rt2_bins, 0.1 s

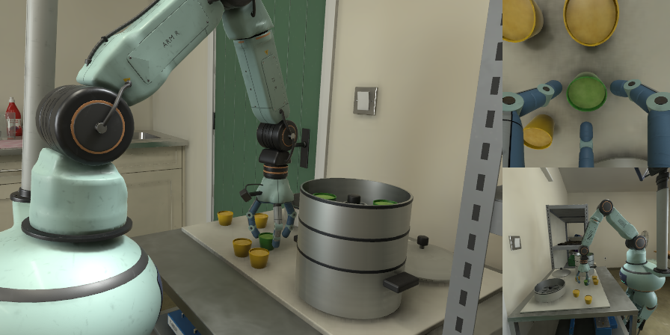R 419 74 43, 0 0 -100, 42 91 -1, 66, tips 0 -41 147, 36 20 147, -36 21 147. Base. Camera -121 -662 394, 53 83 -19, 85 -53 3

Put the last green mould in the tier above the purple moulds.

0 128 128 128 128 128 128 148 128 128 128 128 128 128 128 128 128 128 128 128
